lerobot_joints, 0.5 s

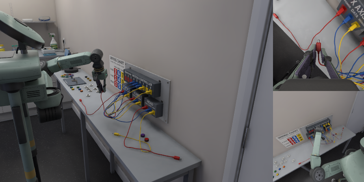R joints -96 109 62 119 75 101 99, 575 230 189, 16 20 -96, 80 -61 1, 14. Torso joints 598. Base. Camera 212 -1123 678, 39 86 -34, 91 -41 1
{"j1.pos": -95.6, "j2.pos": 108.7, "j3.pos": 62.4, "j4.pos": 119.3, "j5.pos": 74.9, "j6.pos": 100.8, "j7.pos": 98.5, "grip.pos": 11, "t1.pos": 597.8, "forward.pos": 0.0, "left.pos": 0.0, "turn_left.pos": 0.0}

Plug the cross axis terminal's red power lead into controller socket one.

{"j1.pos": -90.1, "j2.pos": 108.3, "j3.pos": 56.2, "j4.pos": 102.8, "j5.pos": 71.0, "j6.pos": 103.8, "j7.pos": 146.6, "grip.pos": 0, "t1.pos": 597.9, "forward.pos": 0.0, "left.pos": 0.0, "turn_left.pos": 0.0}
